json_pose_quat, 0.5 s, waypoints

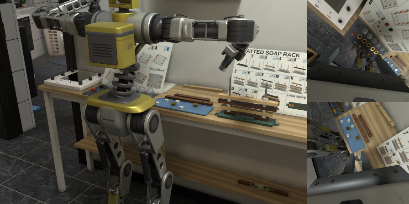R 286 -350 237, 15 54 -83, 97 -26 0, 19. L 320 380 315, 0 0 -100, 48 -88 0, 110. Base. Camera -1189 -851 670, 80 47 -36, 50 -87 -4
{"right": {"position": [0.286, -0.350, 0.237], "rotation": [0.177, -0.758, -0.583, -0.235], "gripper": 0.019}, "left": {"position": [0.320, 0.380, 0.315], "rotation": [0.000, -0.969, -0.247, 0.002], "gripper": 0.110}, "base": [0.000, 0.000, 0.000]}

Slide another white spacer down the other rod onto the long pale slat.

{"right": {"position": [0.281, -0.408, 0.225], "rotation": [0.177, -0.758, -0.583, -0.232], "gripper": 0.015}}
